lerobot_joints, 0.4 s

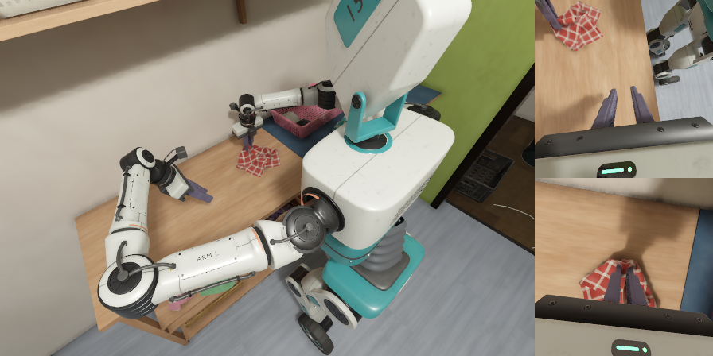R joints 86 3 -90 55 -105 80 58, 622 -20 39, 24 -2 -97, -8 -100 0, 11. L joints 118 73 -113 101 123 -82 -68, 420 299 154, -3 -44 -90, -100 6 0, 30. Torso joints 301. Base. Camera -118 419 773, 54 -38 -75, -66 -75 -9
{"right_j1.pos": 86.1, "right_j2.pos": 3.1, "right_j3.pos": -90.2, "right_j4.pos": 54.9, "right_j5.pos": -104.6, "right_j6.pos": 80.0, "right_j7.pos": 57.8, "right_grip.pos": 9, "left_j1.pos": 118.5, "left_j2.pos": 72.5, "left_j3.pos": -113.2, "left_j4.pos": 101.3, "left_j5.pos": 122.8, "left_j6.pos": -82.0, "left_j7.pos": -67.6, "left_grip.pos": 23, "t1.pos": 300.9, "forward.pos": 0.0, "left.pos": 0.0, "turn_left.pos": 0.0}

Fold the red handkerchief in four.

{"right_j1.pos": 86.2, "right_j2.pos": 3.3, "right_j3.pos": -90.2, "right_j4.pos": 55.2, "right_j5.pos": -104.6, "right_j6.pos": 80.1, "right_j7.pos": 57.9, "right_grip.pos": 28, "left_j1.pos": 118.5, "left_j2.pos": 72.5, "left_j3.pos": -113.2, "left_j4.pos": 101.3, "left_j5.pos": 122.8, "left_j6.pos": -82.0, "left_j7.pos": -67.6, "left_grip.pos": 23, "t1.pos": 300.9, "forward.pos": 0.0, "left.pos": 0.0, "turn_left.pos": 0.0}
